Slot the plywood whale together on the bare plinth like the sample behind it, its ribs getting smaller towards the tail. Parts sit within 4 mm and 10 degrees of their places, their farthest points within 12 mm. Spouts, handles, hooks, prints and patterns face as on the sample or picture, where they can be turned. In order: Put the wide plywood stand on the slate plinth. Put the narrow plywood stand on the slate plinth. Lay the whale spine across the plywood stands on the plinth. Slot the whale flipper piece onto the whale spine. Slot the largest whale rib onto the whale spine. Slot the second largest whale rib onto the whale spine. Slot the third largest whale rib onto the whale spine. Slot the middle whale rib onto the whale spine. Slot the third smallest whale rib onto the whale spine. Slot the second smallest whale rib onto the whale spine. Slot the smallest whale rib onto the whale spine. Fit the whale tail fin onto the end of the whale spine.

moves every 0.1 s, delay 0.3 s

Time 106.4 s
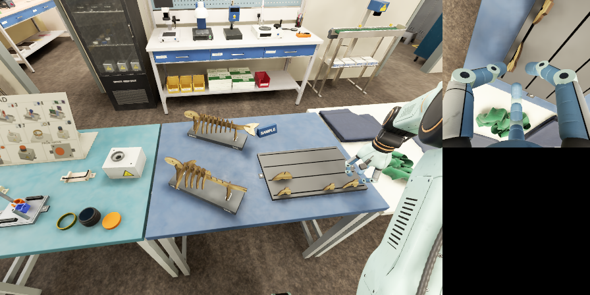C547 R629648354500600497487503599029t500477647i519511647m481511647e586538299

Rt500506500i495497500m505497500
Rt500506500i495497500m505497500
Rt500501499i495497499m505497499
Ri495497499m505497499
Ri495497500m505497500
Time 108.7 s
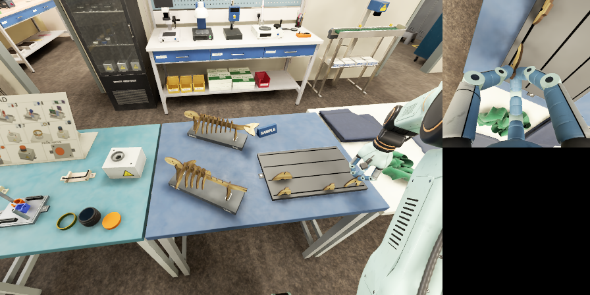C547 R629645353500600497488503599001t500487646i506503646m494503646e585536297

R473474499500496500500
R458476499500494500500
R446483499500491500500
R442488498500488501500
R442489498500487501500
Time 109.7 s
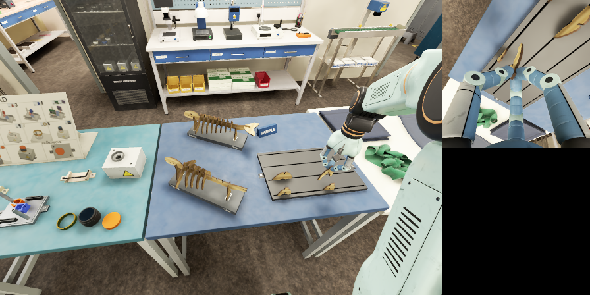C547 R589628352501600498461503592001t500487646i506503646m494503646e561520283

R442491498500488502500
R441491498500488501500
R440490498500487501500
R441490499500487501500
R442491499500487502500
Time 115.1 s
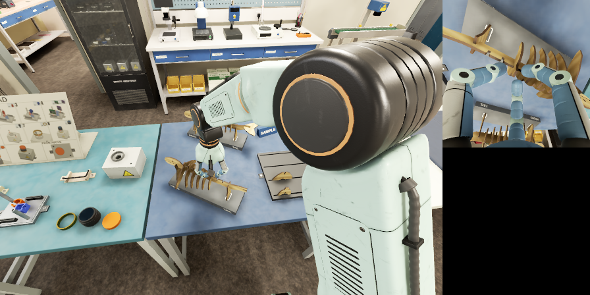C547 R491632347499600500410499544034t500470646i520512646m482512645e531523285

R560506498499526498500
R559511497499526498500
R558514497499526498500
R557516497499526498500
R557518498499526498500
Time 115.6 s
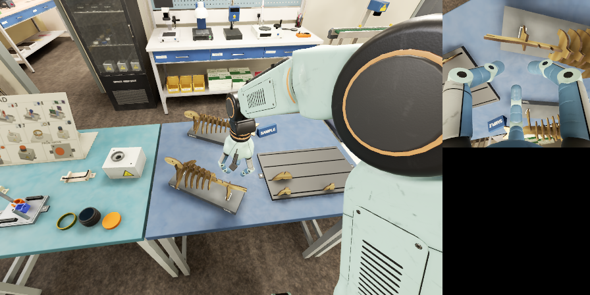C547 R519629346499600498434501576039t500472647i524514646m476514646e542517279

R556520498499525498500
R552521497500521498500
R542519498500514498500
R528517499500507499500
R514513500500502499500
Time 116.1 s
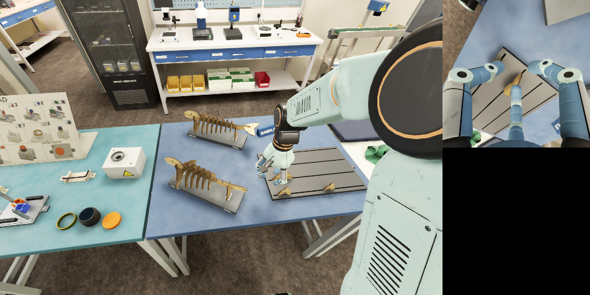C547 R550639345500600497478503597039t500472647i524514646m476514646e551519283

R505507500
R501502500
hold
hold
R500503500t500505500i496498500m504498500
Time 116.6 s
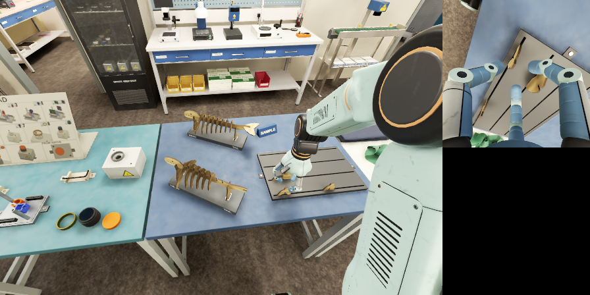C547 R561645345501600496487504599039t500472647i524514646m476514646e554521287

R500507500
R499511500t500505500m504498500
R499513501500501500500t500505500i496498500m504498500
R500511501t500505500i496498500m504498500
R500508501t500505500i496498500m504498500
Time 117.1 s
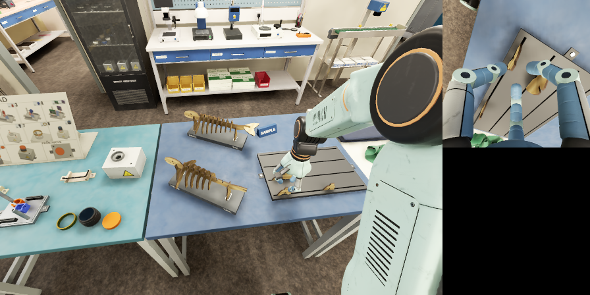C547 R561648345501600497487504599031t500477647i521512646m479512646e554522289

Rt500505500i496498500m504498500
Rt500505500i496498500m504497500
R500500500t500505500i496498500m504497500
Rt500500499i496498500m504497500
Rt500499499i496498500m504498500
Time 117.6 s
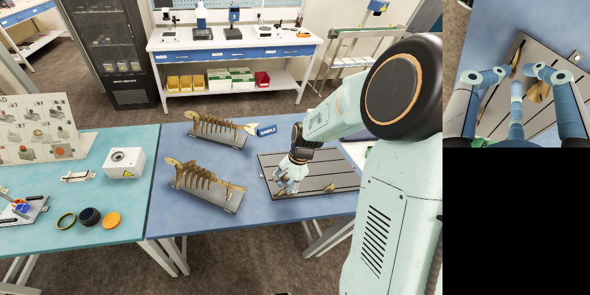C547 R561652345501600497488503599017t500485647i516509646m485509647e554524291

Rt500499500i496498500m505498500
Ri496498500m505498500
Ri496498500m505497500
Ri496497500m505497500
Ri496497500
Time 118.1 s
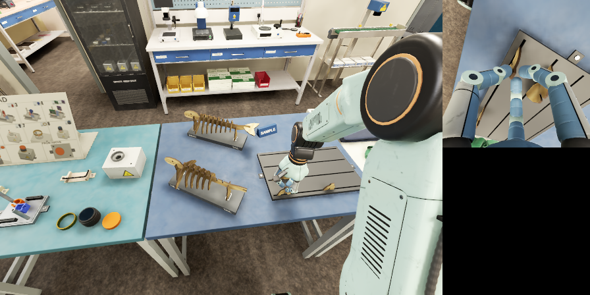C547 R561652345501600497488503599009t500484647i510506647m491505647e554524291

Rt500501499m501499499
Rt500505498i495498497m505497496
R500498499t500508497i491496494m510495494
R500495498
R500491498
R500488498
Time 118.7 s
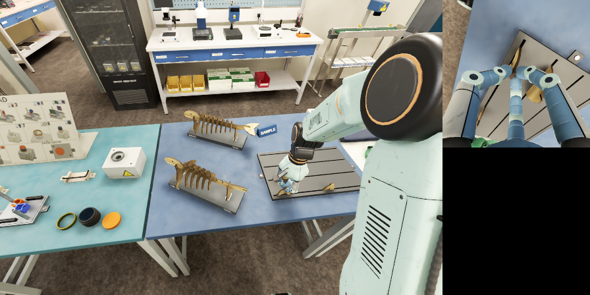C547 R561652345501600497488503599003t500486646i507503647m494503647e554524291

R500490499
R501493499
R501497500t500506497
hold
hold
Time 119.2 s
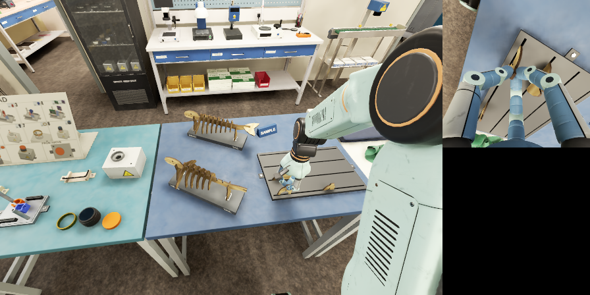C547 R561647344501600497488503599001t500487646i507503646m495503647e554521287

R499494500t500507496i490495494m511494493
R497487500500499500500t500509496i488494493m513493492
R491477500500496500500
R484470501500492500500i488494492
R472467501501486501500
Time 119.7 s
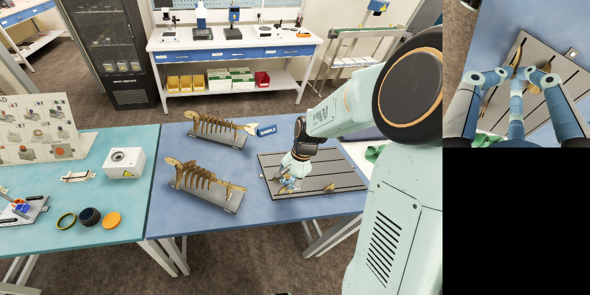C547 R561645344501600497488503599001t500487646i507503646m495503647e554520285

R460467501501480501500
R453471501501477500500
R450477501501476500500
R448481501501476501500
R448484501501477501500
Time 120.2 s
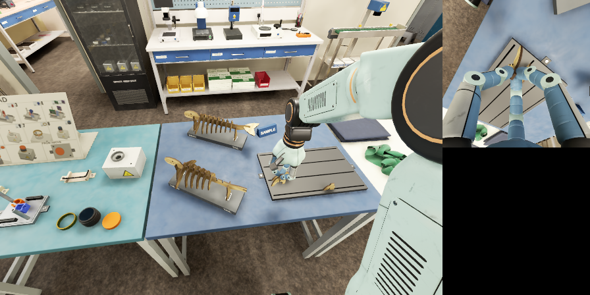C547 R546628344501600498463502593001t500487646i506503646m495503647e548515275

R446487501501477501500
R446491501501477502500
R446497501501477501500
R449504501501478501500
R459515501501484501500
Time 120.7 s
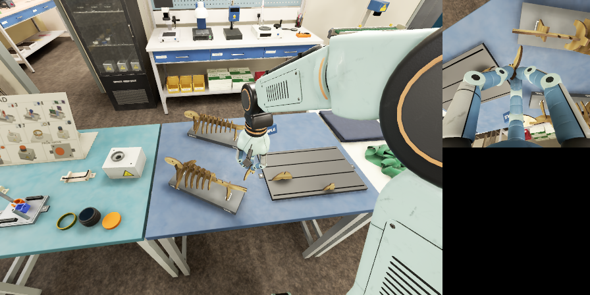C547 R517619344501600501426500567001t500487646i506503646m495503647e542515273

R472523501500490501500
R486521501500495501500
R496515500
R500509499
R500504500
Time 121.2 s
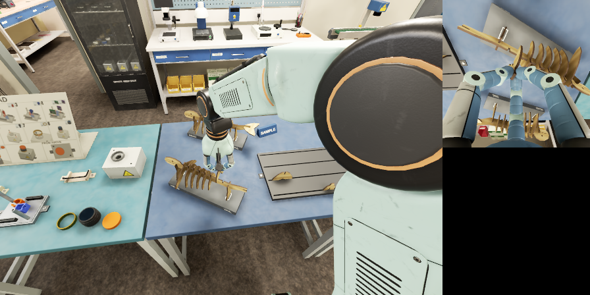C547 R495625345500600502409499542001t500487646i506503646m495503647e533519280

R500502500
hold
hold
hold
R500501500501500500500
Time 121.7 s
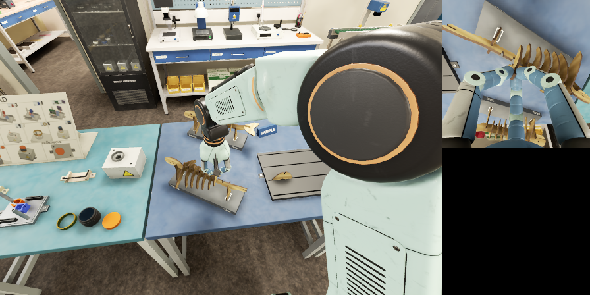C547 R494629345500600503409499541001t500487646i506503646m495503647e533520281

R500503499502501500500
R500504499
R500504500501500499500
R501504500
R500504500
R500502500
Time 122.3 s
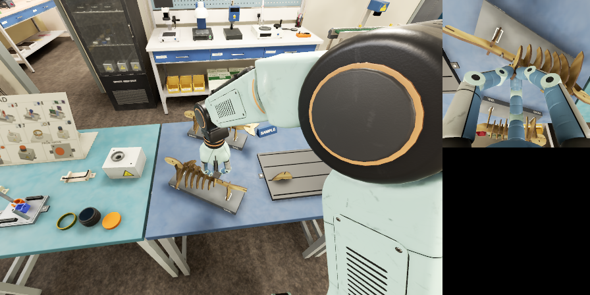C547 R494630345500600505409498542001t500487646i506503646m495503647e532520281

hold
hold
R500503500502500500500t500516491i480489485m521488484
R500505500503500500500t500525483i469483472m532482470
R500506499502500499500t500528481i466481467m535480465
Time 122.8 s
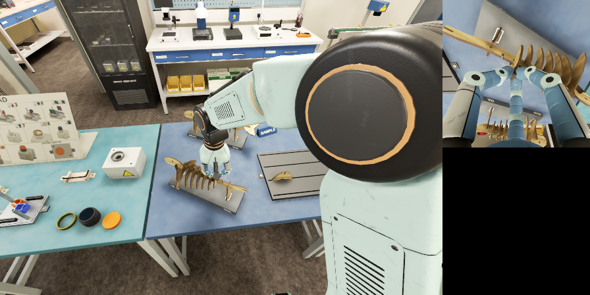C547 R494631344501600505409498542001t500487646i506503646m495503647e532520281

R500507500m534480465
R500509500
R500510500
R500510500501500500500
R501510501
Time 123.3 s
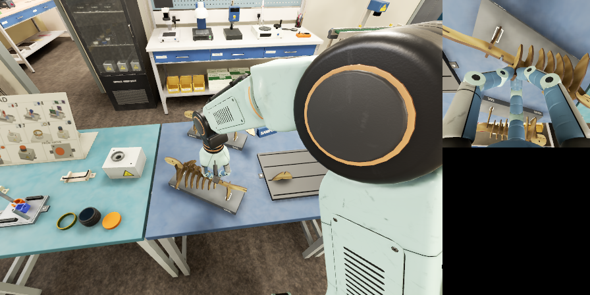C547 R494634344501600508409498542000t500489645i506503645m496503646e532520281

R501508501
R500507500
R500505500
hold
hold
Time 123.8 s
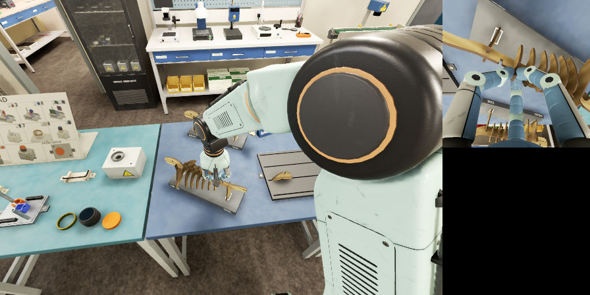C547 R494636345501600509409497542000t500489645i506503645m496503646e531521282

R500503500t500514492i481489486m520488485
R500500500t500501500i499500500m501500500
Rt500498500i502501500m498501500
R500500500t500496500i503502500m497502500
R500495501t500489500i511506500m486507500
R502488501t500480500i519511500m478511499
R512482500499502500500t500488501i515508501m483509500
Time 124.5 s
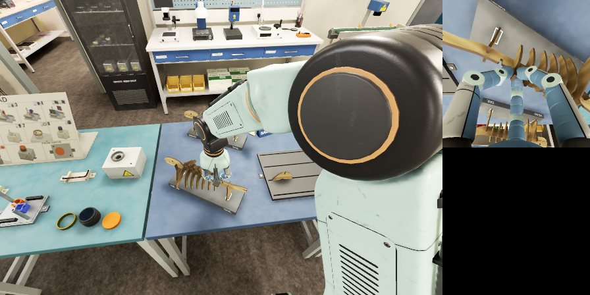C547 R494636344501600509409497542004t500486645i508505646m494505646e531521282

R525480501499505500500t500496500i508505500m492505500
R541487502499509500500i502501500
R552496502499513500500t500502500
R557501502499515500500m500499500
R556504503499515500500
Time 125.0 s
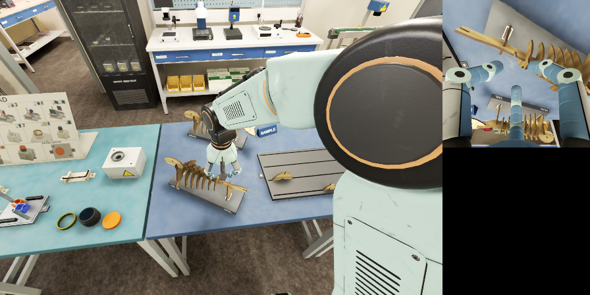C547 R505628345502600508413498548040t500471646i524514646m476515646e537517277

R558506503498516500500
R557506502498516500500
R557505502498516500500
R557505503498516500500
R557505503499515499500
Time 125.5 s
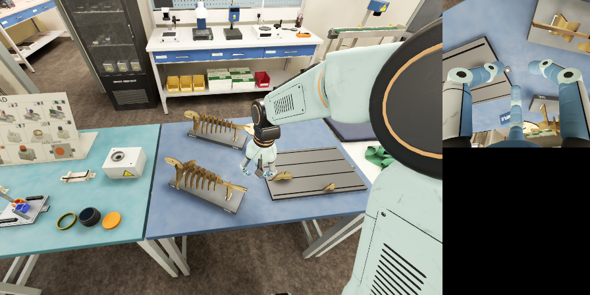C547 R536631347502600504430498572039t500472646i524514646m476514646e546516276

R556506502499515499500
R557506502498516500500
R558506503498516500500
R556505503499515499500
R557506502499515499500
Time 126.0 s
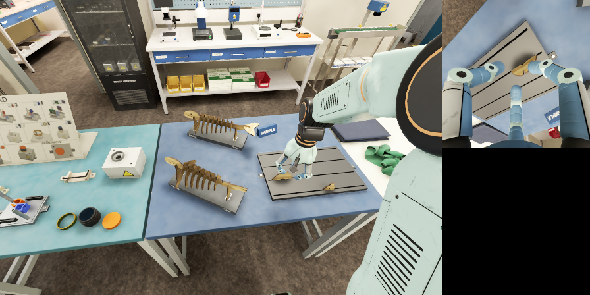C547 R568633348501600500455500589039t500472646i524514646m476514646e556518281

R556508502499515500500
R554512503499515500500
R543518502499510499500
R530524501499506499500
R515522500
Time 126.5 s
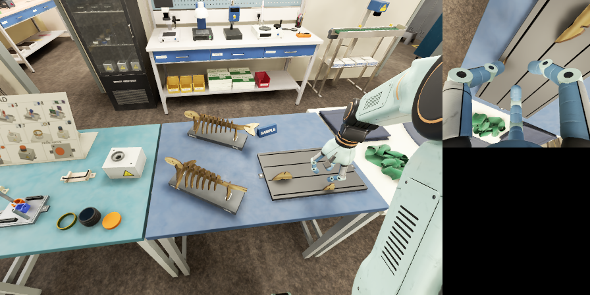C547 R599638350500600498482502598039t500472646i524514646m476514646e568524289

R504515500
R500507500
R499503500
hold
hold
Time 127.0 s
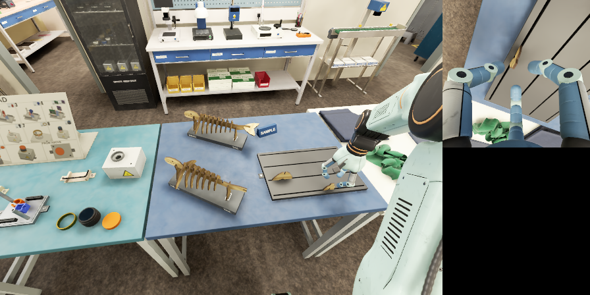C547 R607647350501600497488504599039t500472646i524514646m476514646e574529294

R500503501t500504500i496498500m504498500
R500506501
R500510502t500504500
R499513502t500504500i496498500m504498500
R499511502t500504500
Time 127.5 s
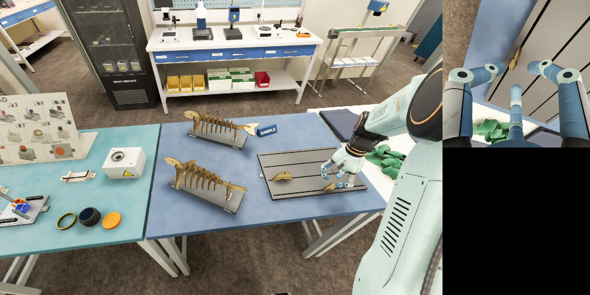C547 R607649351501600497487503599034t500475646i522512646m478512646e574530295

R500508501t500504500i496498500m504498500
R500504500t500504500i496498500m504498500
Rt500504500i496498500m504498500
Rt500504500i496498500m504498500
Rt500504500i496498500m504498500
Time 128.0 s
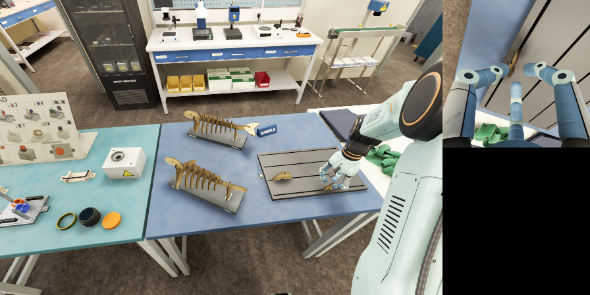C547 R607654351501600497487503599022t500482646i517510646m483510646e575533298

Rt500504500i496497500m504498500
Rt500499500i496497500m504498500
Ri496497500m504498500
R500500501i496498500m504497500
Ri496498500m504497500
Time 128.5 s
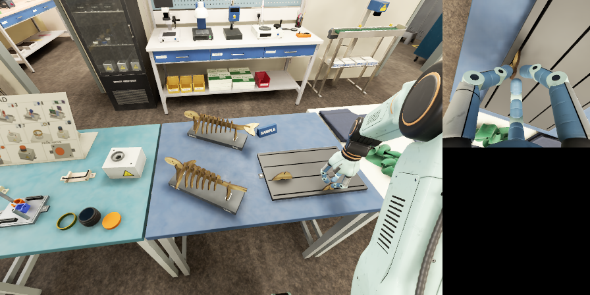C547 R607654351501600497487503599011t500486647i511507647m488507646e575533298

Ri496498500m504497500
Ri496498500m505498500
Rt500504499i496498497m504498497
R500498499t500508497i491495494m509496494
R500495498m509496494
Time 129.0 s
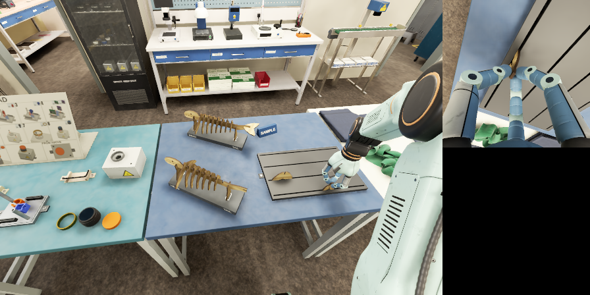C547 R607653351501600497487503599005t500484646i507503647m493503647e575533298

R500491498
R500488498
R500490499
R500493500
hold
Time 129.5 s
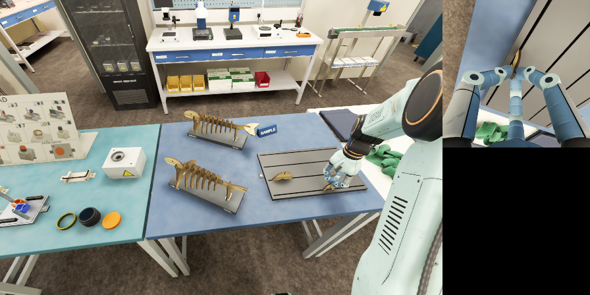C547 R607650351501600497487503599002t500486646i506503646m494503646e575531296

R501499500
hold
R500500500
R499499500t500507497i490495494m510495494
R496495500t500509496i488494493m512494493
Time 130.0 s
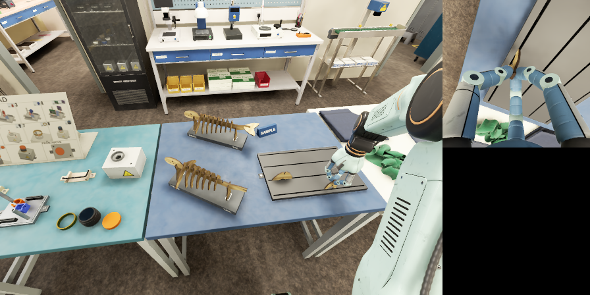C547 R607648350501600497487503599002t500486646i506503646m494503646e574530295

R490491499
R477486499500498500500i488493492
R464482498500495501500
R454480497500490501500
R448480496500485501500
R445481496500483501500
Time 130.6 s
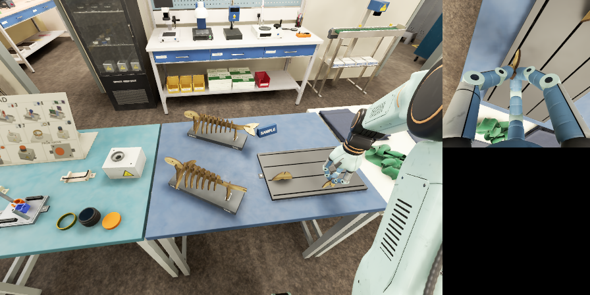C547 R599643350501600497485503599001t500487646i506503646m494503646e568525291

R444482497501482502500
R443482497501482502500
R443482497500483501500
R444484497500483501500
R444484497500482502500
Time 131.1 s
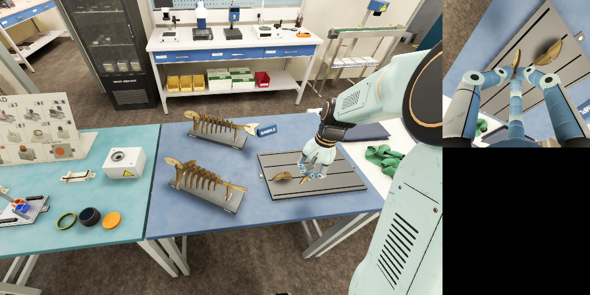C547 R570633348500600498457502590001t500487646i506502646m494503646e555517280

R443485497500482502500
R443486497500483502500
R443488497500483502500
R442490497501483502500
R442494497501483502500
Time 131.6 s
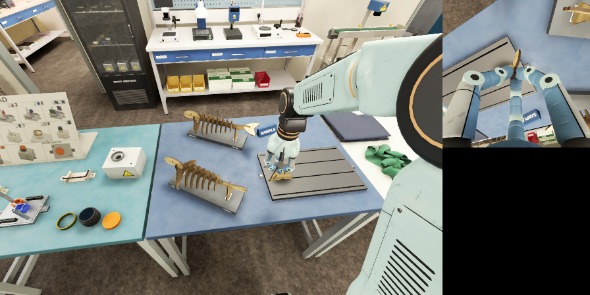C547 R539624345500600499430501571001t500487646i506502646m494503646e547514274

R444500497500484502500
R451510498500488502500
R462518498500493501500
R477519499500496501500
R492515500500499501500
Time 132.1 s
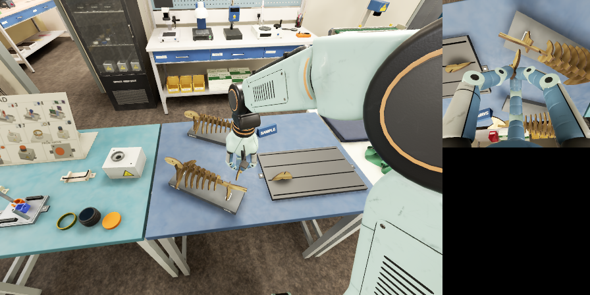C547 R508621343498600499411499546001t500487646i506502646m494503646e539516276

R499509500
R500505500
hold
hold
hold
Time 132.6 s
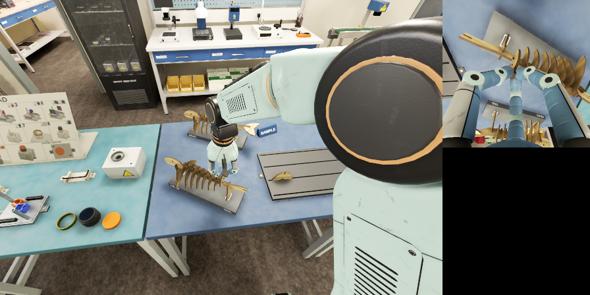C547 R499628343498600499409498542001t500487646i506502646m494503646e535519279

R500501500501500500500
R500502499
R501504499501500499500
R501505499
R500504500501500500500
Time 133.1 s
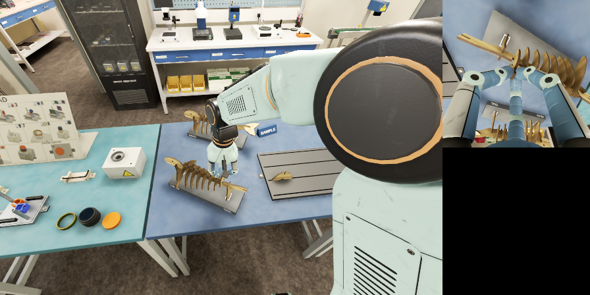C547 R499629342497600500409498542001t500487646i506502646m494503646e535519279

R500503500
hold
hold
R500501500
hold
